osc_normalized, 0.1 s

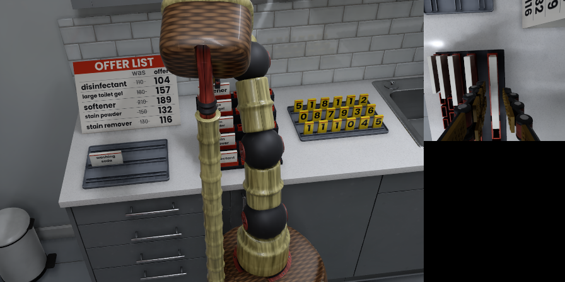R 616 -136 273, 1 0 -100, 93 -36 1, 26. Base. Camera -664 486 1142, 70 -33 -63, -45 -89 -3

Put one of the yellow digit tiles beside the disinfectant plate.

[-0.080, -0.055, 0.080, 0.000, 0.000, 0.000, 0.60, 0.000, 0.000, 0.000]
